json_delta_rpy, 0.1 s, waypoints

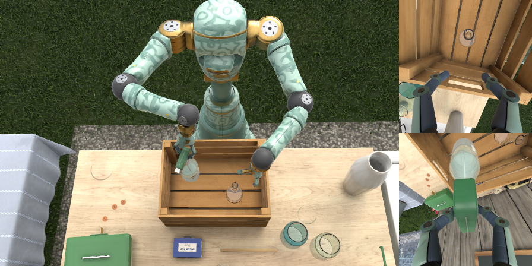R 453 -122 1266, 40 -15 -91, 34 94 0, 18, tips 0 -14 96, 0 15 96. L 485 109 1130, 2 -11 -99, -99 -17 0, 43, tips 0 27 97, 0 -27 97. Camera 877 10 2382, -41 -7 -91, -2 100 -7

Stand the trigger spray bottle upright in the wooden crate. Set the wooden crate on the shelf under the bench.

{"right": {"position": {"x": 0.0, "y": -0.3, "z": -100.0}, "rotation": {"roll": -0.1, "pitch": -0.2, "yaw": -3.2}, "grip": 0.05, "thumb": {"thumb_x": 0.0, "thumb_y": 22.4, "thumb_z": -13.0}, "index": {"index_x": 0.0, "index_y": -33.2, "index_z": -22.0}}, "left": {"position": {"x": 5.9, "y": 18.8, "z": -0.5}, "rotation": {"roll": -9.6, "pitch": -1.4, "yaw": 27.3}, "grip": 0.52, "thumb": {"thumb_x": 0.0, "thumb_y": 0.3, "thumb_z": 0.0}, "index": {"index_x": 0.0, "index_y": -0.8, "index_z": 0.0}}}
